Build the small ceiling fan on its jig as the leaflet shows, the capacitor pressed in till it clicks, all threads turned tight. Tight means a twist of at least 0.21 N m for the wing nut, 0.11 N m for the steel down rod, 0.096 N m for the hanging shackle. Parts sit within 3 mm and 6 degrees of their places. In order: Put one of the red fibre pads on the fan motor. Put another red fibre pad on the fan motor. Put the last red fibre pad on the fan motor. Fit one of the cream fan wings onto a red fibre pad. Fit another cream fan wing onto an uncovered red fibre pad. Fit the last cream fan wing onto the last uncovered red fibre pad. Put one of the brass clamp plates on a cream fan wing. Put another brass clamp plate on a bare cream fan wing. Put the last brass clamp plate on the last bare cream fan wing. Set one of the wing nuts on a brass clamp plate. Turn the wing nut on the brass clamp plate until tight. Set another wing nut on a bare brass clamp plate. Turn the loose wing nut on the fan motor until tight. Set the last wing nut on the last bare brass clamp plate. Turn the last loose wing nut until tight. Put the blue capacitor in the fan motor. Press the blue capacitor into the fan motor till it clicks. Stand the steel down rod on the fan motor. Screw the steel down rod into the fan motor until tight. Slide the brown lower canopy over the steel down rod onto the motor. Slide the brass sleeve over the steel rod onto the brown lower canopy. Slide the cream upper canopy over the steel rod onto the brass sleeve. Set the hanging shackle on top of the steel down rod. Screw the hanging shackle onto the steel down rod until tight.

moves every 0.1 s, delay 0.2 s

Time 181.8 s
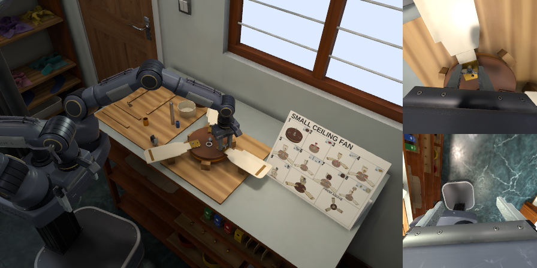C544 R413704401500600500460500408110e334645406 L524778516501600501403501476032e452686523

L498499503501504501500
hold
hold
hold
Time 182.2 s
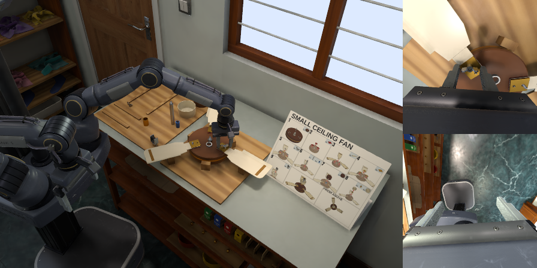C544 R413704401500600500460500408110e334645406 L523778517501600502400501491042e452686524

hold
hold
L499499500500478499500
L499499500500455499500
L499499500499444499500
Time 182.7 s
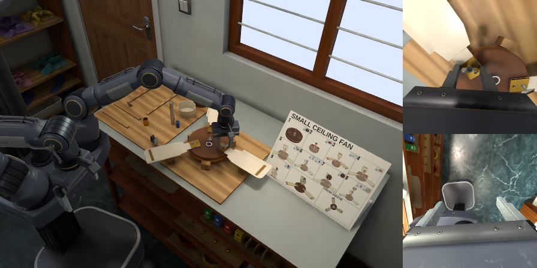C544 R413704401500600500460500408110e334645406 L523778517501600502402501480042e452686523

L499499500499444499500
L499499500500443499500
L499499500500444499500
L499499500500444499500
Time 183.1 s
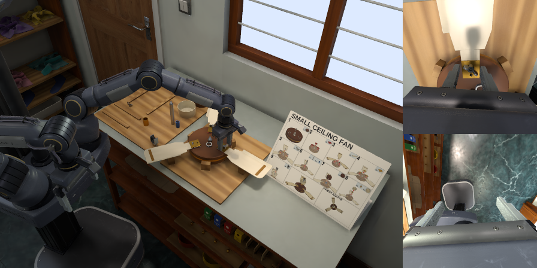C544 R413704401500600500460500408110e334645406 L524778516501600501438501421042e452686519

L499499500500444499500
L499499500500445499500e499504486
L499499500500443499500
L498500501500444499500
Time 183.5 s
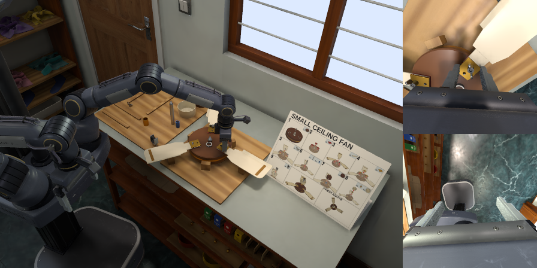C544 R413704401500600500460500408110e334645406 L524778516500600502524502403042e451687514

L499499501500444498500
L499500501500443498500
L499499500499445499500
L499499500499444499500
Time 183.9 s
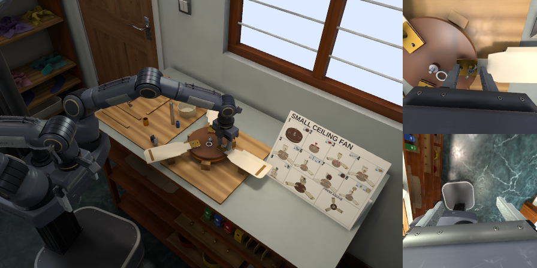C544 R413704401500600500460500408110e334645406 L524778517501600502582501443042e451688509

L499499500500448499460
L499499500500466499460
L499499500500487499460
hold
